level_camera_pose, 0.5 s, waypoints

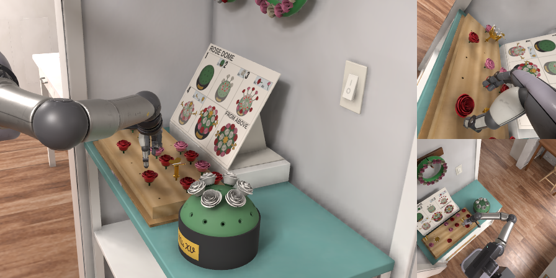R -140 537 1142, 0 100 1, 6 -1 100, 62, tips 12 2 105, 20 76 106, 6 77 105, -8 34 55. Base. Camera 1503, 1 39 92, 100 -3 0
R465634536500600501506499600062t500500500i500500500m500500500r500500500 B500500500

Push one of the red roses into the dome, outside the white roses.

R465638536500600500506500600062t500499499i500499500m500501501r500500499
